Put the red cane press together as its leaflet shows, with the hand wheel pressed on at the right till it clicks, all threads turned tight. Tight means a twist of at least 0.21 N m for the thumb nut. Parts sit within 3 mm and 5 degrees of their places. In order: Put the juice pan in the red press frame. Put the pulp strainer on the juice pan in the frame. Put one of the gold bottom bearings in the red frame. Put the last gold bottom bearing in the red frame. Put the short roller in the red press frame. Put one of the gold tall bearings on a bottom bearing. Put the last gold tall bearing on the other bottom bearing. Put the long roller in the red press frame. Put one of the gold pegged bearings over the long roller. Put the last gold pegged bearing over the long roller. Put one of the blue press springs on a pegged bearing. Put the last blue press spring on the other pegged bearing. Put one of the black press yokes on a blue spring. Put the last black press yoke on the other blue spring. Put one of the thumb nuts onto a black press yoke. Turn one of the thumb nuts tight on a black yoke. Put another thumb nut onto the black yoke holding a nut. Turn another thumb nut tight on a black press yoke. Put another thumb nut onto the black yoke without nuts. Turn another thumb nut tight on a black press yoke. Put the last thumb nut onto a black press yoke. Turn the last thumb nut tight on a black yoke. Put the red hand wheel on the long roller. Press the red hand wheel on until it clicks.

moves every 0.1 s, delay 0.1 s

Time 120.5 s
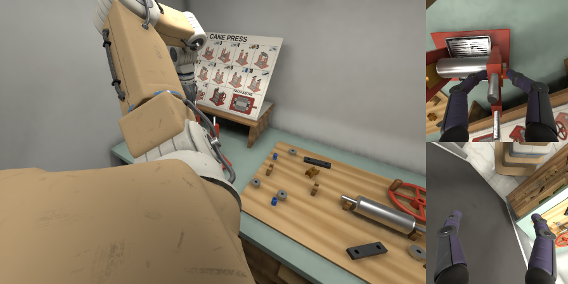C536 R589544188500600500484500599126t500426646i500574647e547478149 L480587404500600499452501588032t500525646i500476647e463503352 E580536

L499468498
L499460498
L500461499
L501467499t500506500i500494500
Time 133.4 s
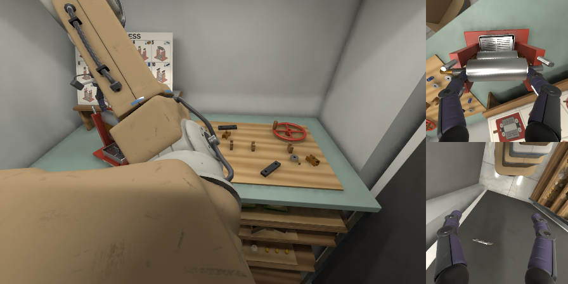C537 R589544188500600500484500599126t500426646i500574647e548478148 L420575392500600500414500552107t500562647i500438649e451497339 E580536

L500498498
L501498498
L501498498
L500497498
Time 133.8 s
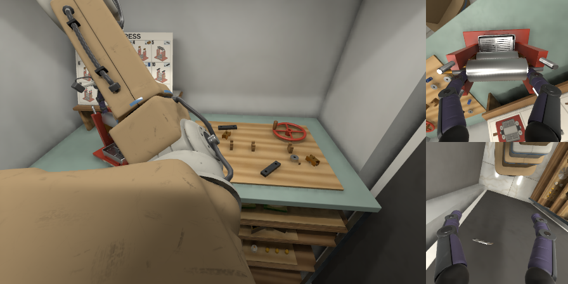C537 R589544188500600500484500599126t500426646i500574647e548478148 L420576392500600500414500552107t500562647i500438649e451498339 E580536

L500497498
L500498498
L500498498
L500498498
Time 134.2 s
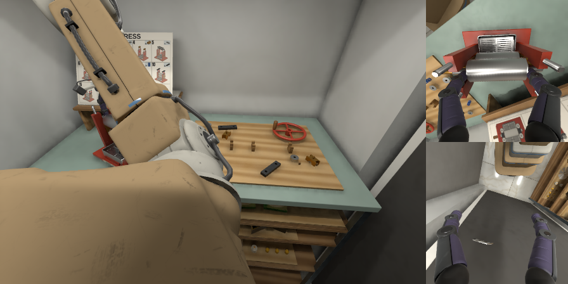C537 R589544188500600500484500599126t500426646i500574647e548478148 L420578392500600500414500552107t500562647i500438648e450499339 E580536

L500498499
L500498499
L500496498
hold
